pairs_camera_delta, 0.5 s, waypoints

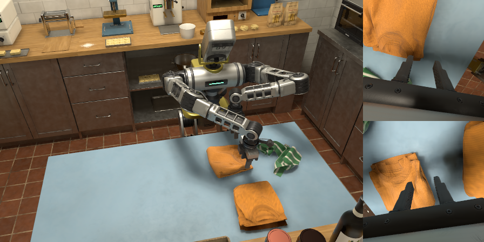R 290 181 1409, 0 69 73, 18 72 -67, 43. L 265 63 1559, 6 87 49, -17 -48 86, 43. Base. Camera 1932, -2 -79 -62

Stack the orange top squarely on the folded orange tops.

R: position x=-1 y=+10 z=+33 rotation rx=-4.3 ry=+0.5 rz=-0.5 | L: position x=-2 y=+35 z=+2 rotation rx=+4.6 ry=-1.1 rz=+0.4
